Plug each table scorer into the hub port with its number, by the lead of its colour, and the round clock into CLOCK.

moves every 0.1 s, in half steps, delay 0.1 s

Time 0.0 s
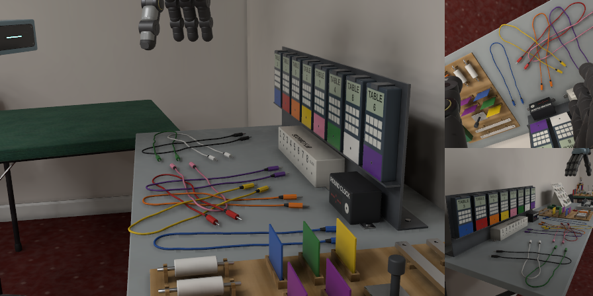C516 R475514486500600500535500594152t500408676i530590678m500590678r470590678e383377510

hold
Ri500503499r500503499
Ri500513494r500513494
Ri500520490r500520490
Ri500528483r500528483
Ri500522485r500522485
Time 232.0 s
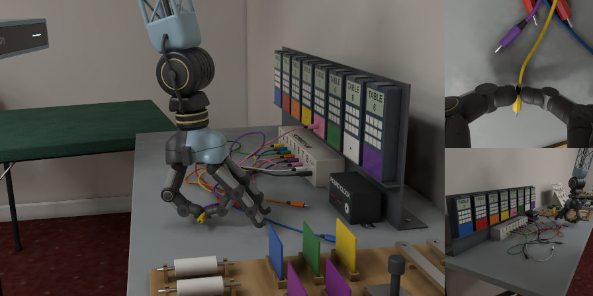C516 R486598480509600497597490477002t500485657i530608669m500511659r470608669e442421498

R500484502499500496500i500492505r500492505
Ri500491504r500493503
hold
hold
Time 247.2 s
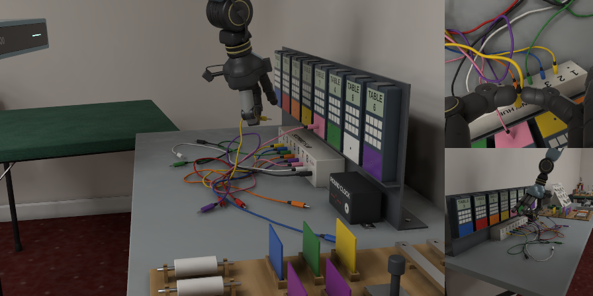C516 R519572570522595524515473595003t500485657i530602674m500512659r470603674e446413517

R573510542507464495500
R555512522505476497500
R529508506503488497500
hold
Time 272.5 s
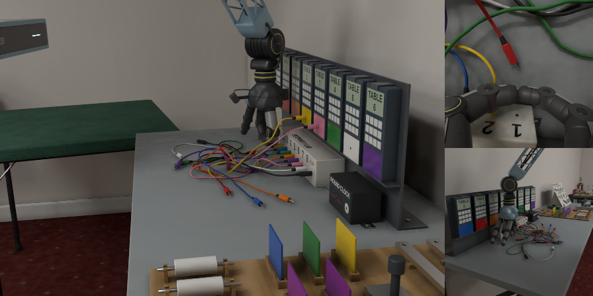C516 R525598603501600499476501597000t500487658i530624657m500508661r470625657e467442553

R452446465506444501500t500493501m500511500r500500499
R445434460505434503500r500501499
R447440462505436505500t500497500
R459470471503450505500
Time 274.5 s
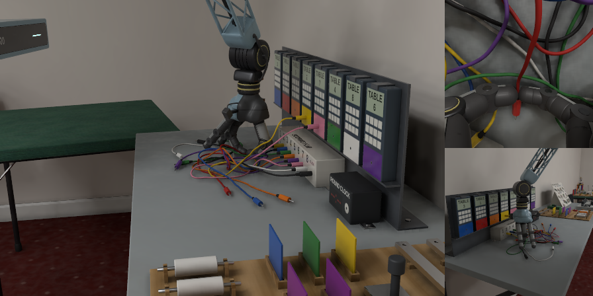C516 R511603594496600504426495567000t500487657i530622660m500509659r470621660e466444535

R500468498505500507500i500492506m500472479r500492506
R500464498507500508500i500494505r500492506
R498466498507500508500r500492505
R497476495507500506500i500499500r500492505
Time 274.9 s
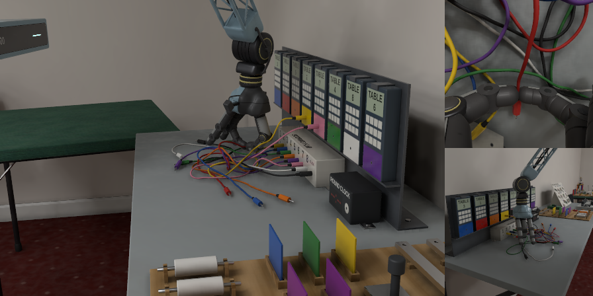C516 R511598593492599507426490567000t500488657i530609670m500509659r470612667e465443530

R498490498503500503500i500498501r500493504
Rt500518489i500495503r500492504
Ri500494503
R500500500i500495503m500471479r500494503
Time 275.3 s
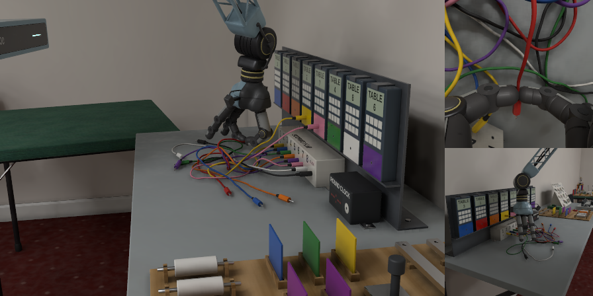C516 R510595593490599510427486567000t500488657i530606671m500509659r470603673e464443526

Ri500496502r500494502
Ri500496502
hold
R500500498t500515491i500496502m500474482r500498501
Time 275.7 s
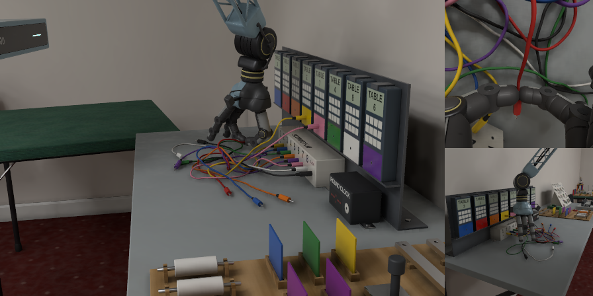C516 R510595593490599509427486567000t500488657i530600674m500509660r470595676e464443526

Rt500513492i500494503m500479486r500495503
Rt500510494m500484490
Rt500509494i500497501m500485491r500498501
R500500502500502500500r500501499
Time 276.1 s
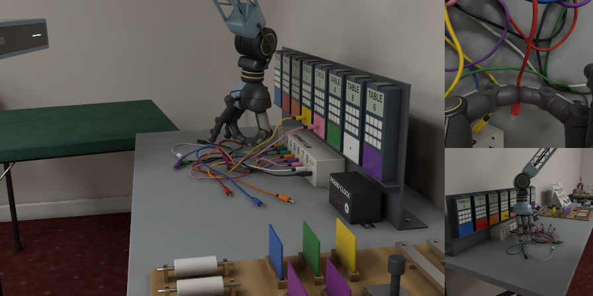C516 R511595593490599510427486567000t500488658i530595677m500508660r470591678e464443526

R497500505498510500500
R496498511497522497500t500509494r500503499
R493496523491542496500t500510494m500484490r500503499
R495494534487558495500t500512492m500481487
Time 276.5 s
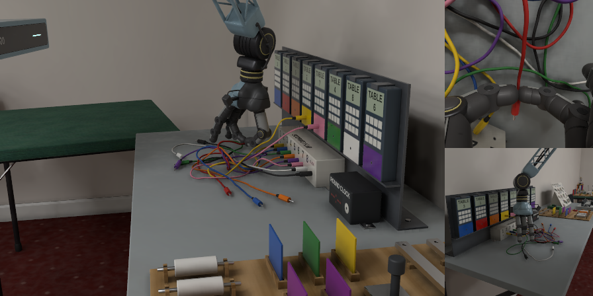C516 R510595594491599509432487572000t500488658i530594677m500508660r470592677e464441529

R509498543485564495500t500514491m500478485
R526504540487562495500t500516490i500501499m500476483e504488595
R537510528490544498500t500517488m500473480e509512563
R538510514494524499500t500519487m500471478e509522533
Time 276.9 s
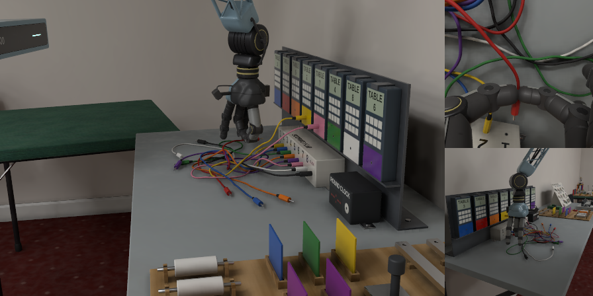C516 R512595601497600502469497595000t500488658i530594677m500508660r470594677e464435548

R523508505r500501500
Rt500518487m500472479
Rt500515490i500496502m500476484r500497501
R500498500t500512493i500493503m500481488r500494502
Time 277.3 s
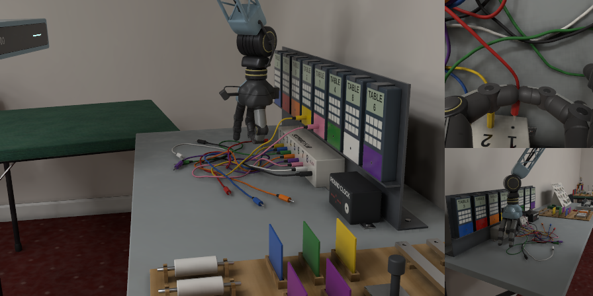C516 R517596603497600500479500598000t500488658i530595676m500508660r470595676e465438552

Rt500509494i500496502m500485491r500496501
Rt500510494i500499500r500499500
Ri500503499r500503499
R502498500
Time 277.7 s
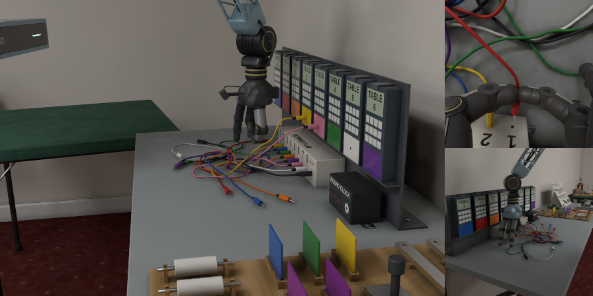C516 R517596603498600500479500598000t500488659i530590678m500508660r470590678e465438552

Ri500503499r500503499
Ri500502499
hold
hold
R508502502
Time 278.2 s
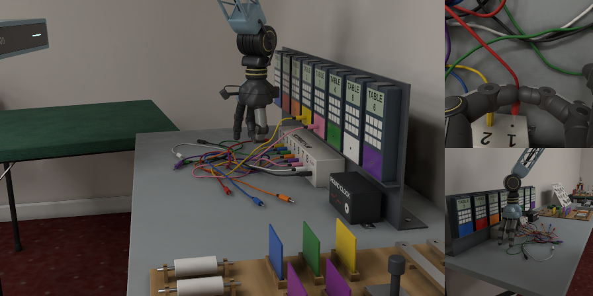C516 R518596603498600500479500598000t500488659i530594677m500508661r470593677e465438552

R516502501
R520504502
R518504502
R516506501
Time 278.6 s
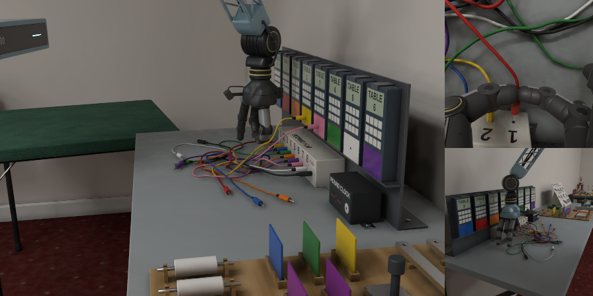C516 R521596604497600500479500598000t500488659i530594676m500508661r470593677e466440552

R512506501
R510506502
R510506502
R508506502
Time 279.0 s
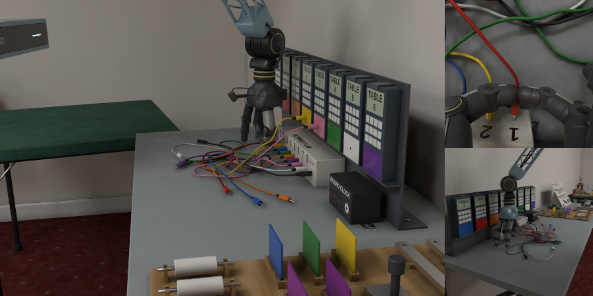C516 R523598604497600500479500598000t500488659i530594676m500508661r470593677e467442552

R506504501
R508502502500500498500t500512492m500482488r500501499
R508502502t500514491m500479486
R510502502500500498500t500516489m500476483
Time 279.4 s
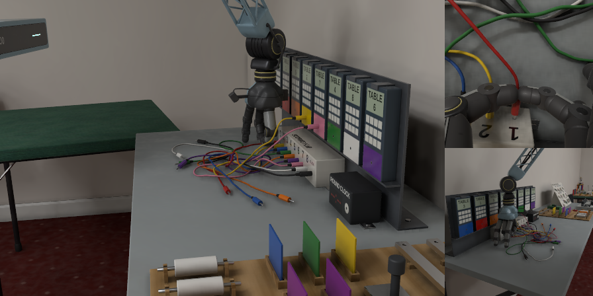C516 R524598604498600499479500598000t500488659i530594676m500508660r470594676e467443553

R510502500t500517488m500474481r500501500
R508502500502500498500t500519486m500471478
Rt500520486m500470477
hold
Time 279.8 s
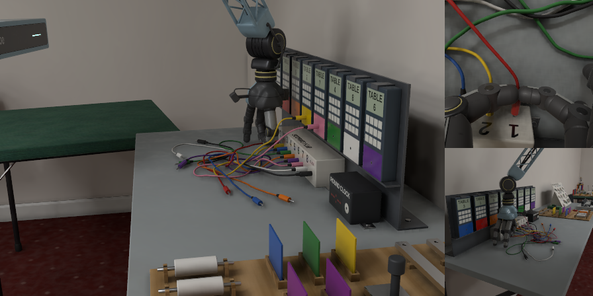C516 R525598604499600500479500598000t500488658i530594676m500508660r470595676e467443553

R506502501500500500500
Rm500469476
hold
R504502499
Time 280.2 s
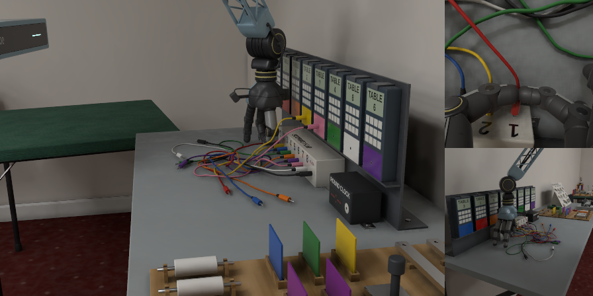C516 R525598604499600499480501598000t500488659i530594676m500508661r470595676e467443554

R508502500
R512500501
R518498502502498500500
R522498503502494500500
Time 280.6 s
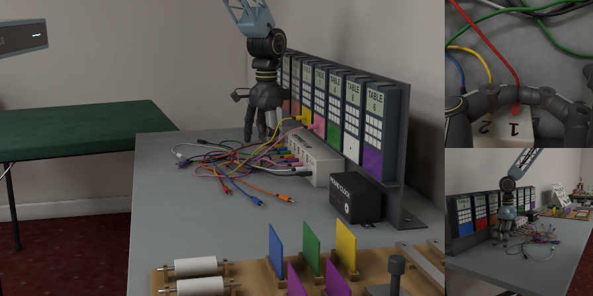C516 R526598605499600499479501598000t500488659i530594676m500508661r470595676e467443554

R522498501
R522496503
hold
hold
hold
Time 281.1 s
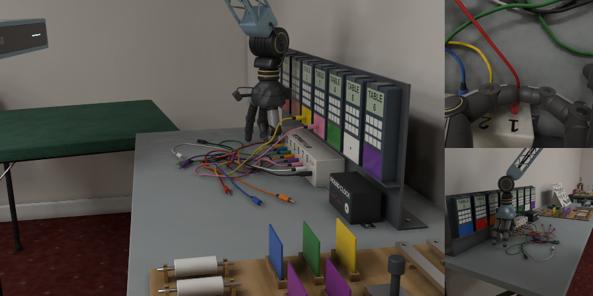C516 R526597605498600499478501597000t500489659i530594676m500508661r470595676e467444554

R510498500
R502498500
R498500500
R496500499t500520485i500501500
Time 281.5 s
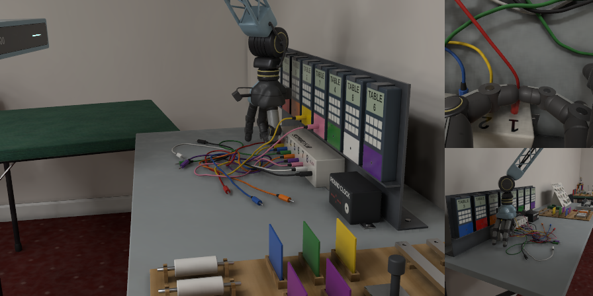C516 R526597605499600499477500597000t500488659i530594676m500508661r470595676e467443553

Rt500514489i500508496m500478483r500507496
R498498500t500501496i500519489m500495493r500517491
Rt500491500i500522486m500509499r500523487
Rt500490500i500519487m500511499r500519487
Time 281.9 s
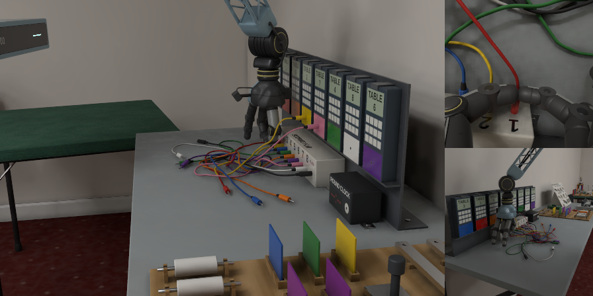C516 R526597605499600500477500597000t500487659i530606670m500509660r470606671e467443553

R498494500t500490500i500512491m500512501r500514489
R496492499t500495499i500508494m500506501r500509493
R492486498t500499499i500505496m500501500
R488480498i500503497m500499500
